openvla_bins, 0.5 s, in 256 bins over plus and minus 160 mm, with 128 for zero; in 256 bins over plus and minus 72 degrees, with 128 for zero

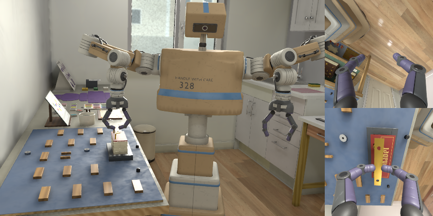R -195 94 1335, -3 97 22, 97 -2 23, 12, tips 0 -16 131, 0 13 131. L 462 109 1237, -3 97 22, 80 16 -58, 68, tips 0 43 146, 0 -42 147. Base. Camera 518, 3 -97 -22

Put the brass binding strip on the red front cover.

122 138 129 128 128 128 0 128 128 128 128 128 128 128 128 128 128 128 128 138 128 128 128 128 128 128 128 128 128
